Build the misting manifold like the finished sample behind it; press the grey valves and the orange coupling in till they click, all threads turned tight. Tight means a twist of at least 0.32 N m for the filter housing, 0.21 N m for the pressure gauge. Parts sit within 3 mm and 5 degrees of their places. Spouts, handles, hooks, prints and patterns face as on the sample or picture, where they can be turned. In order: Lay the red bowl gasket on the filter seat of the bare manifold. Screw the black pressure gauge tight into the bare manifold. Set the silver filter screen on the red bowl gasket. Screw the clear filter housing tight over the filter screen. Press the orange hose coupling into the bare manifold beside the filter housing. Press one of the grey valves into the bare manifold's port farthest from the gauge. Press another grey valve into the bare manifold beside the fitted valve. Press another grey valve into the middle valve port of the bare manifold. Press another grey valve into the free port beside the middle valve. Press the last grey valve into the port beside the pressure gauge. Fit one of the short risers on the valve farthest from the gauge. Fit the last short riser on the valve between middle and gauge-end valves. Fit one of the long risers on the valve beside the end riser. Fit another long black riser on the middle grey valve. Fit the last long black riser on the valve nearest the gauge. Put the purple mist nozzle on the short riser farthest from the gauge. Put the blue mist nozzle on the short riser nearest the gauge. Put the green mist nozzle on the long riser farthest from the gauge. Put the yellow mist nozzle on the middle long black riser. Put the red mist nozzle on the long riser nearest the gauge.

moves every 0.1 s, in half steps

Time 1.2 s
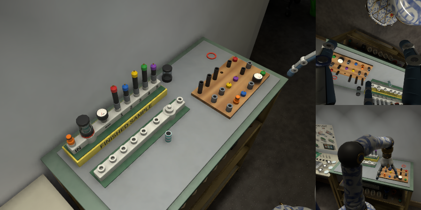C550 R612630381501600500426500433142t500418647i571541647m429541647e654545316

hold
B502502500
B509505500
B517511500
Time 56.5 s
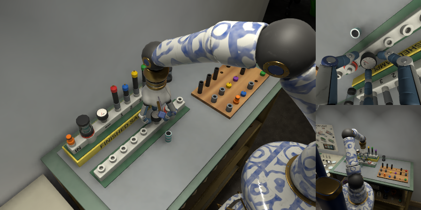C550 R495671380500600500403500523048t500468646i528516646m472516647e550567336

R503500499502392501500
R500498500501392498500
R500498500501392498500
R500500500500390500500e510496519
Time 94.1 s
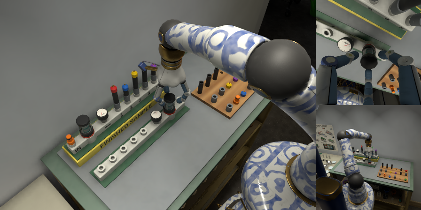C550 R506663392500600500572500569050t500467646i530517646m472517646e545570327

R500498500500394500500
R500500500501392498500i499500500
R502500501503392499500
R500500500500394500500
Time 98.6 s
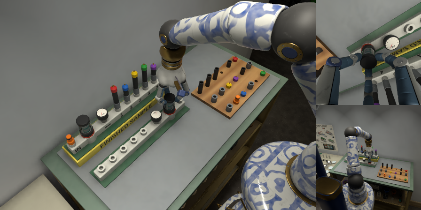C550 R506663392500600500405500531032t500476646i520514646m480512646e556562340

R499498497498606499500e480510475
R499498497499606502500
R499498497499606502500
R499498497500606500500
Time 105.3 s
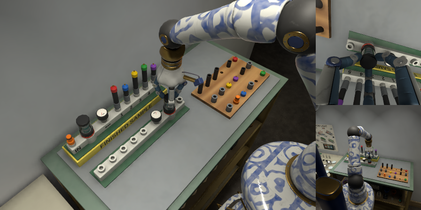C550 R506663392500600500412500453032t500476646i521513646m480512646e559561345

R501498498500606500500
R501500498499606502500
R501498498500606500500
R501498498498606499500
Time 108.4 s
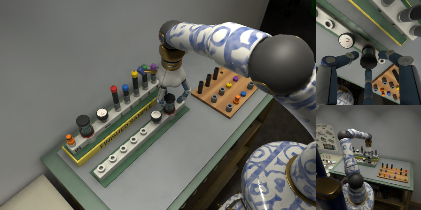C550 R506663392500600500549500587051t500467646i530517647m471517646e546569329

R500498500501394498500
R500500500500394500500
R500500500500394500500
R500500500500392500500
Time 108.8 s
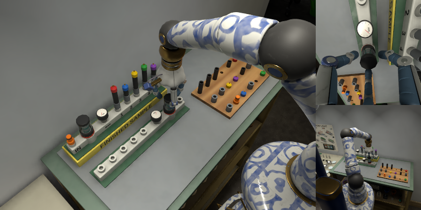C550 R506663392500600500470500595051t500467647i529517647m471517646e550566334

R500500500500394500500e516490520
R500498500500394500500
R500498500501394498500
R500500500501394498500
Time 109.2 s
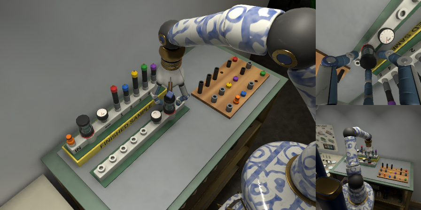C550 R506663392500600500411500545051t500467647i529517647m471517646e554563338

R500500500500392500500
R502500501500394500500
R502498501500394500500e515494515
R500500500500394500500
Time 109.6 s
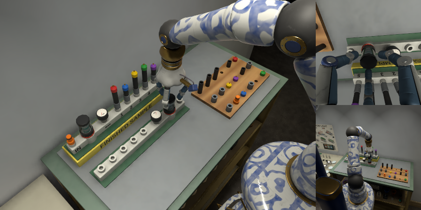C550 R506663392500600500403500476051t500467647i529517647m471517646e558562343

R499500497500394500500
R500500500502394501500
R502498501502392501500
R500498500501394498500
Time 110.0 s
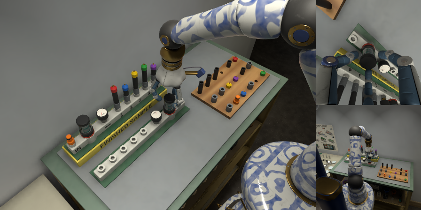C550 R506663392500600500450500413051t500467647i529517647m471517646e561561347

R500500500501402498500
R500500500500438500500e503500506
hold
R500500500500496500500
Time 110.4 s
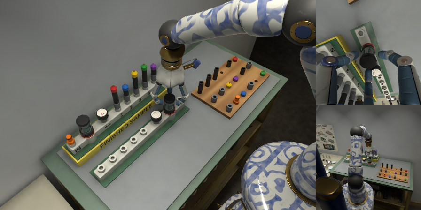C550 R506663392500600500496500400051t500467647i529517647m471517646e562561349

hold
hold
Rt500504500i497498500m502499501
Rt500506500i495497500m504498501
Rt500506500m504497500
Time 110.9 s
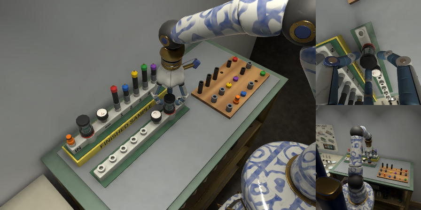C550 R506663392500600500496500400044t500471647i526515647m473516647e562561349

Rt500506500i495497500m505497500
Rt500506500i495497500m505497500
Rt500503500i495497500m505497500
Rt500500499i499500499m505497499
Rt500505498i495497498m505497498
Rt500509497i491495496m508495496
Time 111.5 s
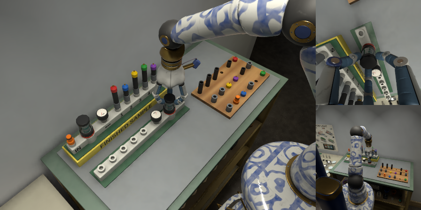C550 R506663392500600500496500400036t500474647i523513647m478513647e562561349

Ri490494496m509495496
R501500498500508500500t500507498i492495497m507496497
R501500498500546500500
R501500498499586502500
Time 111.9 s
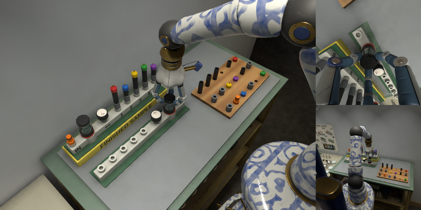C550 R506663392500600500473500404035t500475647i522513647m478513647e562561349

R501500498499602502500t500508497i491495496m508495496
R500500500500606500500t500509497i490494496m509495496
R500500500498608499500m510494496
R500498500497608501500i490493496e481506476
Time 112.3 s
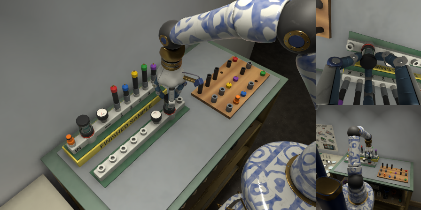C550 R506663392500600500412500453034t500476647i522513647m478513647e559561345

R500498500499606502500
R499500497500606500500
R500500500500606500500
R500500500500606500500
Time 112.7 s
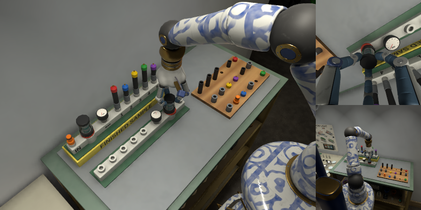C550 R506663392500600500402500522034t500475647i522513647m478513647e556563340

R500500500499606502500
R500500500499606502500e481510476
R500500500500606500500
R498500499500606500500
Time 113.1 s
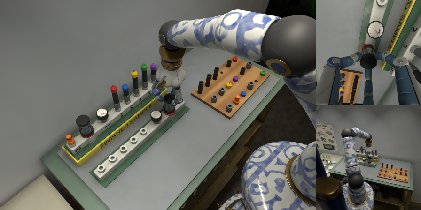C550 R506663392500600500457500590034t500475647i522513647m479513647e552565335

R498500499499608502500
R500500500499608502500
R500500500500606500500e476518473
R500500500500606500500
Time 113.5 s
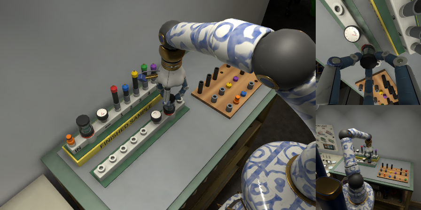C550 R506663392500600500535500594034t500475647i523512647m479513647e547568331

R498500499500600500500
R500500500499592502500
R500500500499582502500i488495495m508492496e483520481
R500500500500576500500
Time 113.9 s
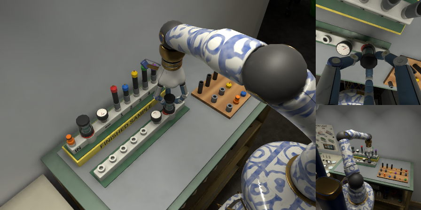C550 R506663392499600500582501557034t500475647i524511647m480514647e543572326

R498500499500568500500i487496495m506491496
R500500500500558500500
R500500500500536500500i485498495m504487496
Ri485502495m503485496
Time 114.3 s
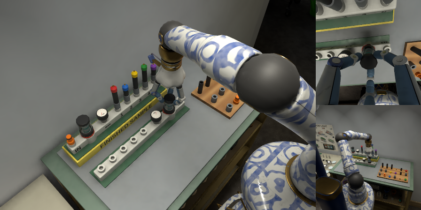C550 R506663392500600500598500520034t500476647i524508646m482517646e541575324

hold
Rt501509496i485504496
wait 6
R501498498498512499500t501512496i480503494m506480494
R501498498498524499500t501522490i468496485m518472485
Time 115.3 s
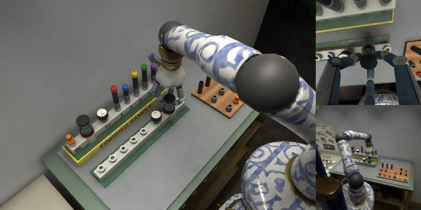C550 R506663392500600500599500517033t500476647i524509646m482517646e541575324

R501498498500528500500t501532481i457489471m529466471
R501498498500528500500t501533480i456489470m530465470
R501498498500518500500t501532480i455490470m528463470
Rt501532480i454492469m526461470
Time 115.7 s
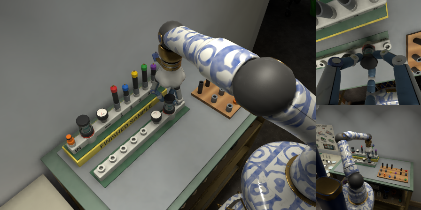C550 R506664392500600500600500501031t500478646i524506646m485519645e540576323

Rt501532481m525460470
Rt501532481i454494470m525459470
R500498500500506500500t501532481i453494470m525459469
Rt502532481i453495470m524458469
Rt502532481i453496470m524457469
Rt502532481m524456469
Rt502532481i453497470m523455468
Rt502532481i452498470
R502498501500502500500t501525487i459496477m526463473
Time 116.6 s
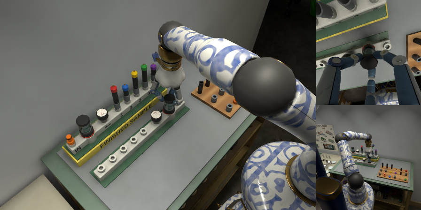C550 R506664392500600500600500502031t500478646i523507646m485519645e540576323

R502496501500490500500t501509496i486497495m511488494
R500496500500480500500t500499500i501500500m500501500
R500496500500486500500t500499500m499501500
R500496500500496500500t500499500i501500500m499501500
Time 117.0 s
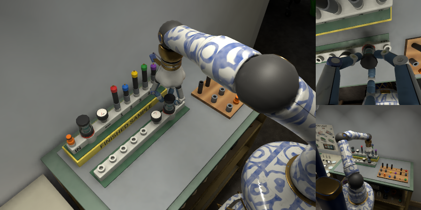C550 R506663392500600500599500513037t500475647i526508646m483520646e541575324

Rt500499499i501500499m499501499
Rt500495500i504503500m495501500
R502496501t500491500i506508500m490500500
R502492501i504508501m490498501
R501480498i501506500m493497500e501496494
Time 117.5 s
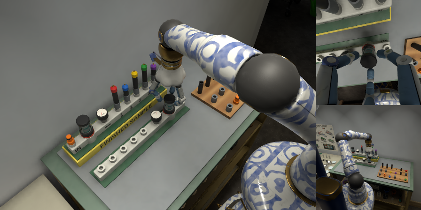C550 R506663392500600500599500513048t500469646i530513646m476521646e541574324

R501470498t500499500m496497500e504494493
R500478500
hold
hold
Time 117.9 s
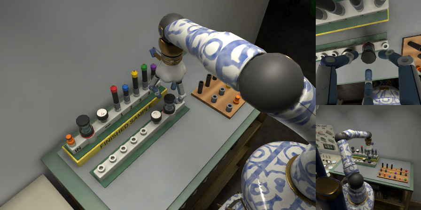C550 R506658392500600500599500513052t500466646i530517646m471517646e542574323

hold
R511484501500488500500t500502500i498499500m502499500
R525472505500474500500t500508500i493496500m506496500
R545476509500452500500t500511500i490495500m510494500
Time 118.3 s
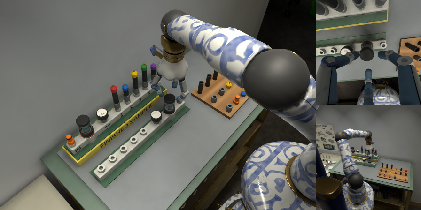C550 R507656393500600500598500519050t500467646i529516646m471517646e544571323

R561490513500434500500t500503499i496498499m504498499
R568502517500428500500t500513495i482490492m517490492
R569510515501426498500t500503500i497498500m502499500
R567514514501424498500t500506498i492496497m507495497
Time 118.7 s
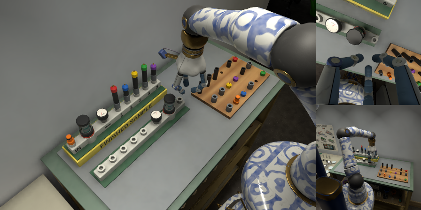C550 R522655396500600500573500568019t500481644i514508643m485509643e554562328

R567514514501424498500t500515493i483490490m518490490
R568514517501426498500t500498501i501501501m498501501e540476522
R569514515500426500500t500506498i492496497m507496497e539480524
R567514514500424500500t500490506i512508507m488507507
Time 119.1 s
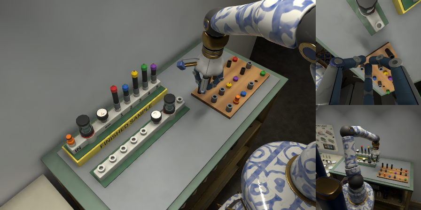C550 R537658399500600500525500597010t500484643i510506642m489506642e564556333

R567514514501424498500
R566514513501426498500
R566516513501426498500t500497501
R566518516501426498500
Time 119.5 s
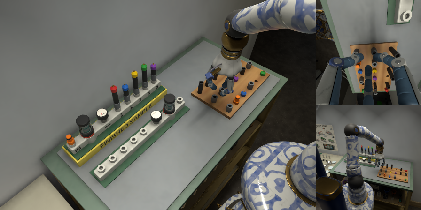C550 R550661402500600500476500597026t500479647i518511646m482510646e573553339

R565520515501424498500
R563526514501424498500
R558534511501428498500
R543546510500448500500
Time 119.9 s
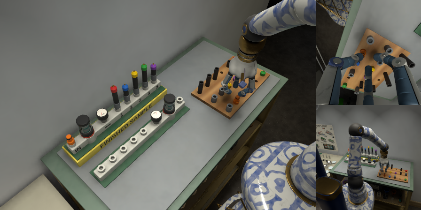C550 R564667405500600500428500569027t500478647i519511646m481511646e578552345

R524552506500470500500
R510548503
R503534499e476514519
R501518498e484508507
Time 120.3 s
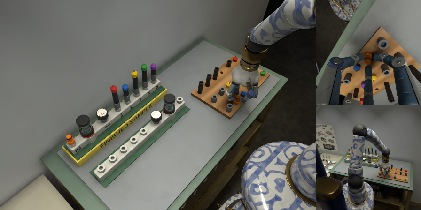C550 R568678406500600500415500553027t500478647i519511646m481511646e575555351

hold
hold
hold
Rt500503500i499499500m501499500
Rt500505500i497498500m503498500
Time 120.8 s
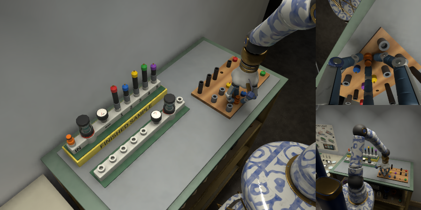C550 R568678406500600500416500554027t500478647i519511646m481511646e574555352

Rt500505500
Rt500505500i496498500m503498500
Rt500505500i496498500m504498500
Rt500505500i496498500
